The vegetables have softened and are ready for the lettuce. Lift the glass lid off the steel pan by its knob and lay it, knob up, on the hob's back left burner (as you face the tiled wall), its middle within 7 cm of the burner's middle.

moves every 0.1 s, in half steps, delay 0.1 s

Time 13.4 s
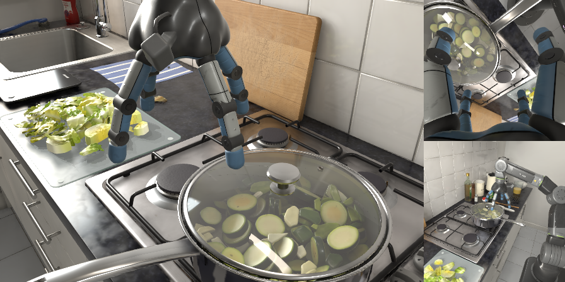C530 R490551352500600500438500579150t500414647i586500647m500586647r414500647e429519291

hold
R510502502500492500500t500506500i494500500m500494500r506500500
R525504506500480500500t500512500i489500500m500489500r511500500
R542506508500468500500t500511500i489500500m500489500r511500500
R549506509500460500500t500509499i490500499m500490499r510500499
R552506510500458500500t500506500i490500500m500490500r510500500
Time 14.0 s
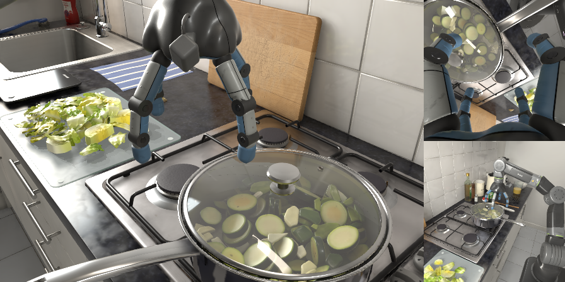C530 R494552353500600500429500571133t500426647i575500647m500575647r425500647e432521292

R552508510500458500500t500505500i496500500m500496500r504500500
R552510510500458500500t500504500
R552510510500458500500t500505502i484500501m500484501r516500501
R552512510499458498500t500497500i498500500m500498500r502500500
R552514510499458498500t500501499e527516538
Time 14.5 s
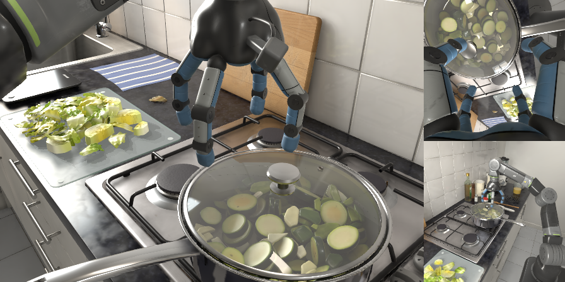C530 R505554355499600500411499546113t500433648i562500648m500562648r438500648e442527297

R551518508499456498500t500515499i484500499m500484499r516500499e523514538
R549520509500456500500t500503499i503500499m500503499r497500499
R546522508500458500500
R542524508500462500500
R529520506499472498500
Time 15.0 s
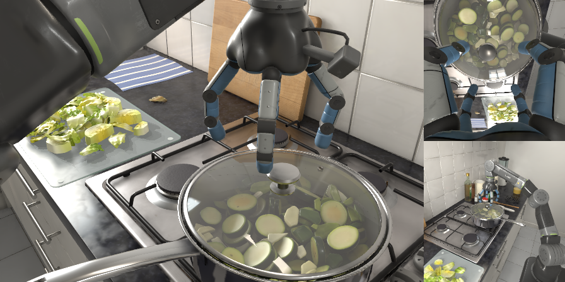C530 R515557357500600500401500516111t500436646i563500647m500563647r437500647e449532305

R517512503499484498500
hold
R503502501500498500500
hold
hold
R503524496t500504500i496500500m500496500r504500500
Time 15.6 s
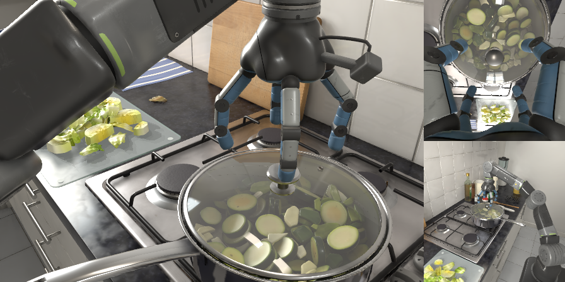C530 R519560357500600500400500506116t500435646i566500646m500566646r434500646e451534307

R507548492t500510500i491500500m500491500r509500500
R508564489t500512500i487500500m500487500r513500500
R508564489i487500500m500487500r513500500
R504550494t500505500i488500500m500488500r512500500
R503534496502500499500t500503500i488500500m500488500r512500500
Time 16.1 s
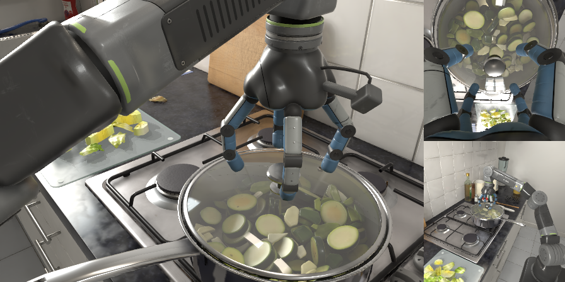C530 R520568356500600499400500506093t500446646i555500646m500555646r445500646e452536302

R500518500t500504500i488500500m500488500r512500500
Rt500509500i488500500m500488500r512500500
Rt500512500i488500500m500488500r512500500
Rt500512500i488500500m500488500r512500500
Rt500511500i488500500m500488500r512500500
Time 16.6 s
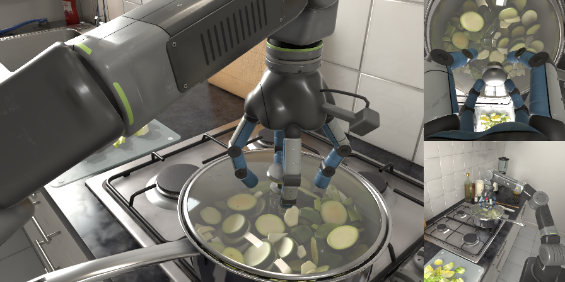C530 R520573355500600500400500506067t500455646i538500647m500538647r462500647e452537299

Rt500511500i488500500m500488500r512500500
Rt500511500i488500500m500488500r512500500
Rt500511500i488500500m500488500r512500500
Rt500511500i487500500m500487500r513500500
R500498500t500511501i494500500m500494500r506500500
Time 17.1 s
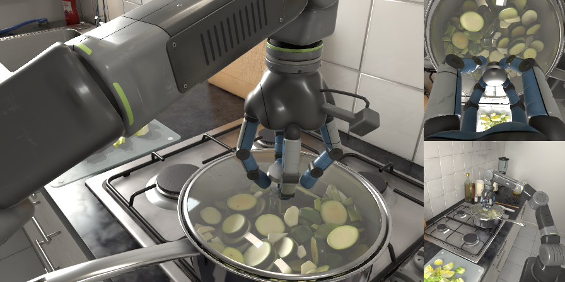C530 R520573355500600500400500506033t500472646i521500647m500521647r479500647e452537299

R500486500t500511500i494500499m500494499r506500499
R500470500t500508498i489500495m500489495r511500495
R500444500t500517489i471500481m500470481r529500481
R500426504t500528479i457499465m500456464r542499465
R500418513t500530476i455500459m500454458r545500459
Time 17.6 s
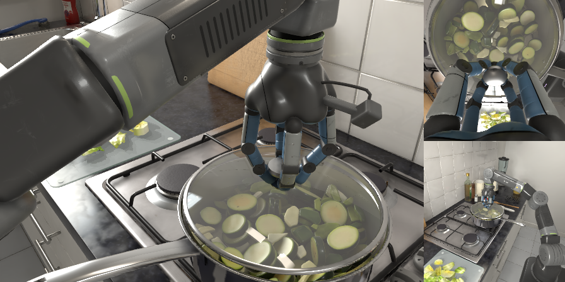C530 R520569355500600500400500506017t500482647i515500647m500515647r486500647e452537301

R499426521t500529479i456501462m500456460r543500462e496484569
R500450518t500527480e495488554
R499472512i457500464r542500464e495492531
Re496496511
R498494501
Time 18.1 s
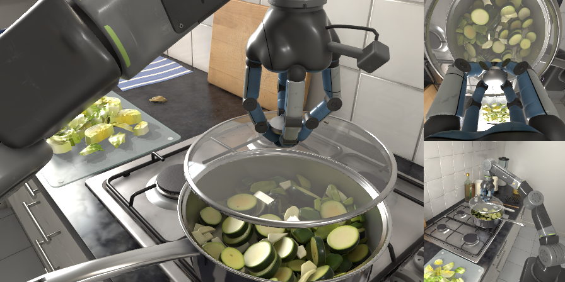C530 R520557358500600500400500506014t500484645i513500645m500513646r487500645e452534312

hold
hold
hold
R501498529501500497500
R501498562502500495500
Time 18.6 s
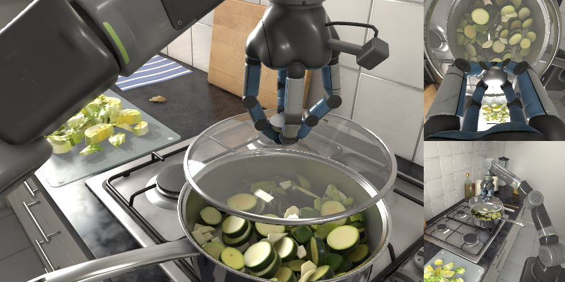C530 R520557358500600500400500506014t500484645i513500645m500513646r487500645e452534312

R500498600505500491500i458501464r542501464
R500498618507500488500
R498498628508500485500
R499498630510500484500
R498498632514500482500
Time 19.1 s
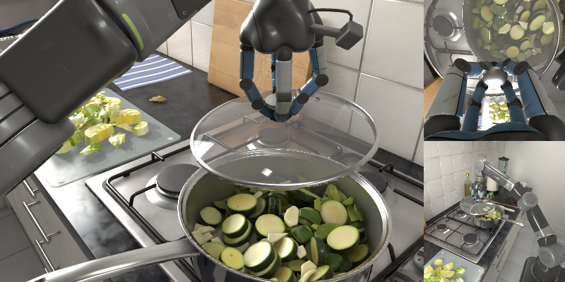C530 R521557377507600503400506506014t500484645i513500645m500514646r487500645e453536324

R500498631517500480500
R500498631518500478500e486502554
R500498631520500477500e486502549
R499506630521500479500e487506546
R499516625520498481500m500456459r542502465
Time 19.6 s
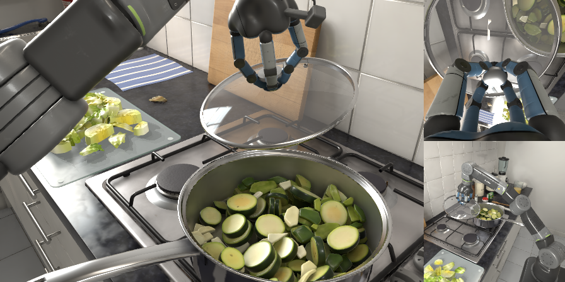C530 R521557405521597514402520508014t500484645i513500645m500514646r487500645e451538338

R500544614516498488500
R499566598511498495500
R500586569503500501500
R502590544498500505500
R502580521496500506500i458502465
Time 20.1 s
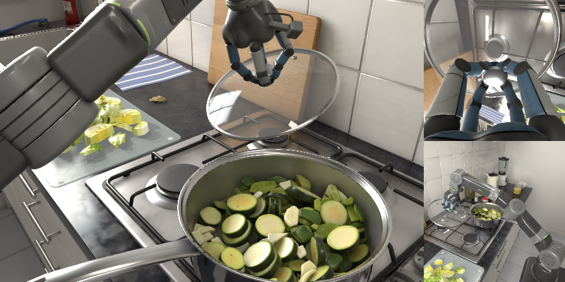C530 R522567428528593524404526509014t500484644i513500645m500514646r487500645e451544347

R501564511
R498538505499500503500
hold
hold
hold
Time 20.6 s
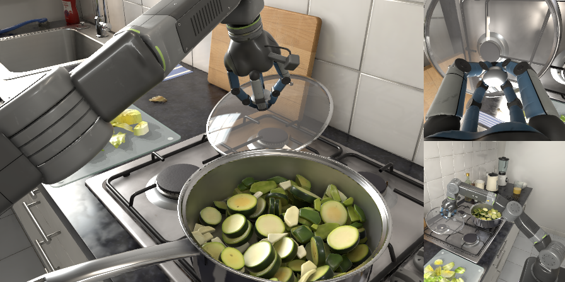C530 R522580431525594522403523509014t500484644i513500645m500514646r487500645e454548347

R505514506t500521486i466502476m500463471r534502476
R512528510t500508496i487501494m500485493r513501494
R516538514t500499500i500500501m500500501r500500501
R515540513t500500499i501500500m500501500r499501499
R513540514t500502498i502501500m500503501r500502499
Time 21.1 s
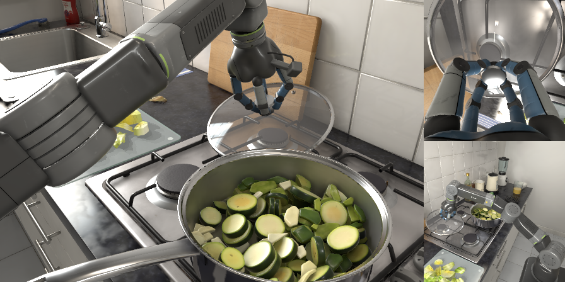C530 R523584432524595522403523509019t500478647i514499646m500513646r484498648e454551349

R512534512t500503497i502501499m500503500r502501497e504508503
R512526510m499503501
R509518509t500506497i501499500r506500496
R504510505t500507496m497502501r508500495
Rt500509496i500499500r510500495
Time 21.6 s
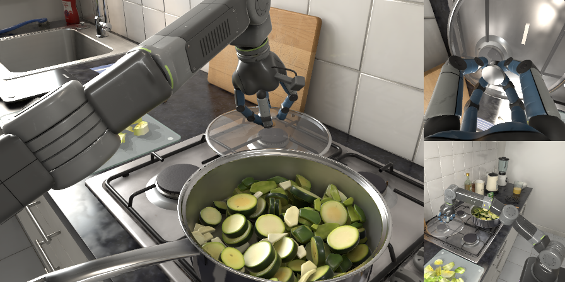C530 R526591434524595521403523509027t500474647i517501645m502517646r476501648e455554352

R501502502t500510496m496502502r512500494
Rt500511495m496502502r513500493
Rt500512495m495502503r515500493
Rt500513494i500498500r516499492
Rt500505495i511498500m494515502r506499493
Rt500497496i520498501m494524502r498499494
Rt500488497i527499500m493533501r490499494
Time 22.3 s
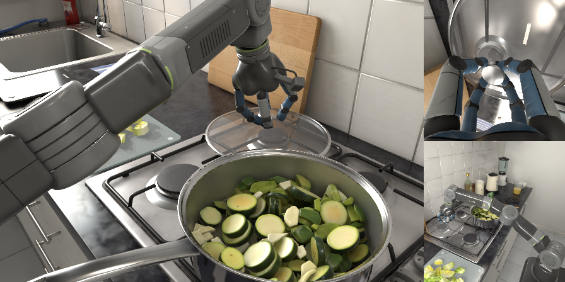C530 R525591434524595521403522509027t500474646i518500645m502517645r477501647e454554352

Rt500482499i523500500m496532500r485498496
R503500501501500497500t500484502i515501501m500525499r484499499
Rt500492503i509501501m500517499r488500504
R500498500t500499503m501510500
R496488497m501504501r498500504
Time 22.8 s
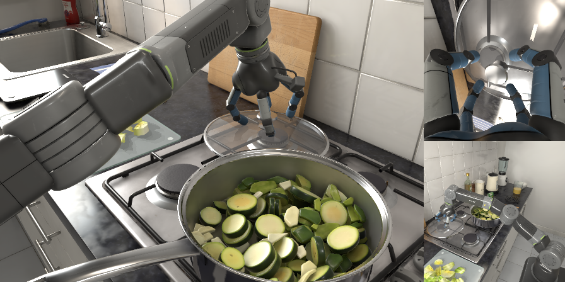C530 R526591435525594522403524509080t500456645i544499646m495552645r460500643e455554351

R491472491i503501501m502499501
R481452485i499501501m504492501
R472432474i496500500m504488501
R460416464i495500500m503488501
R456414461
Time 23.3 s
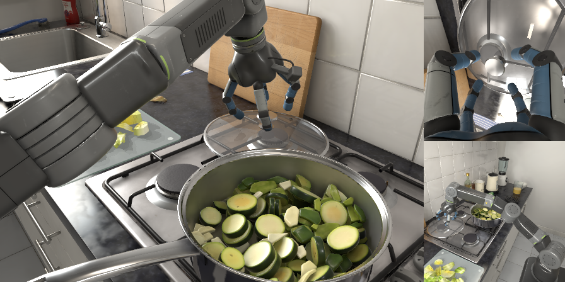C530 R523584432525594522403524509077t500457647i546500647m499551646r457500647e454550348

R461424466
R472448476
R484470486
hold
hold
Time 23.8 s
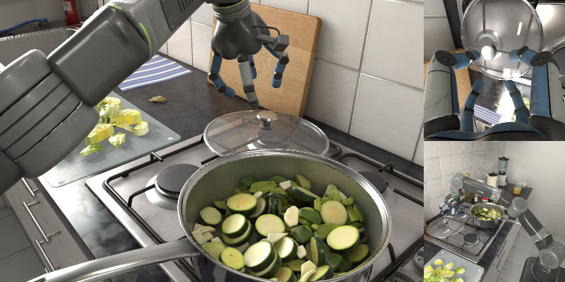C530 R516570426525594522403524509069t500457647i543500647m500543647r458500647e453541340

hold
hold
hold
hold
hold
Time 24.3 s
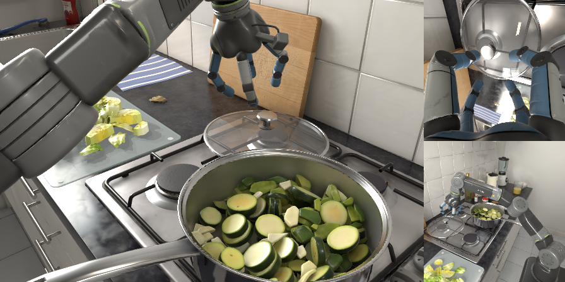C530 R516570426525594522403524509069t500457647i543500647m500542647r458500647e453541340

hold
hold
hold
hold
hold
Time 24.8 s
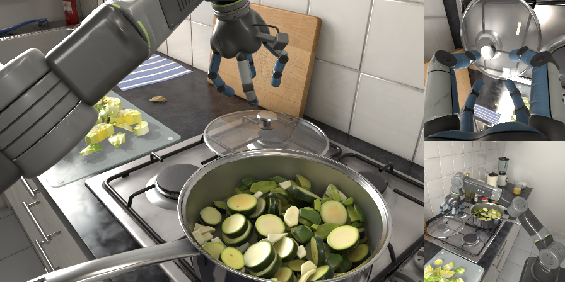C530 R516570426525594522403524509069t500457647i543500647m500542647r458500647e453541340

done
